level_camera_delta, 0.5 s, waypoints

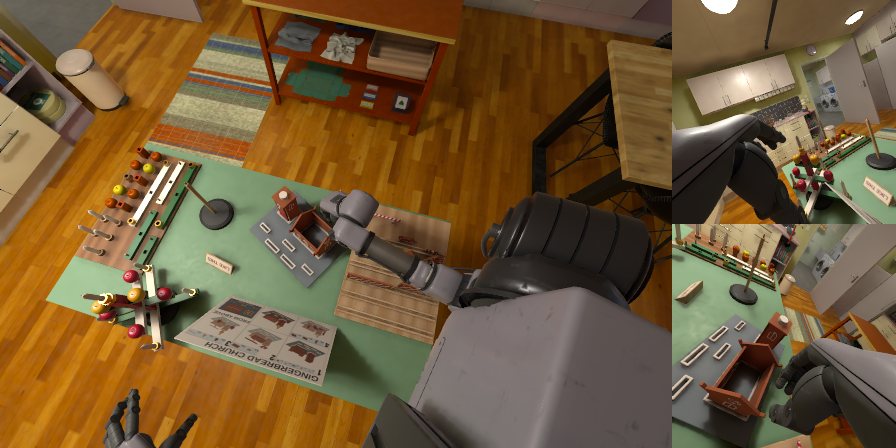R -7 803 322, 8 99 -9, -64 13 76, 21, tips 15 29 124, 22 64 125, 5 65 125, -11 40 66, -27 38 60. L -324 607 -136, -28 82 50, 79 49 -37, 96, tips 15 12 123, 26 -105 124, 5 -106 125, -16 -106 122, -40 -102 103. Base. Head -59 69. Camera 1001, 0 93 36, 100 0 0

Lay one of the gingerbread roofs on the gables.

R556518469502546491501t500500500i500499499m500500500l500500499 L500500500 B500500500 E500500
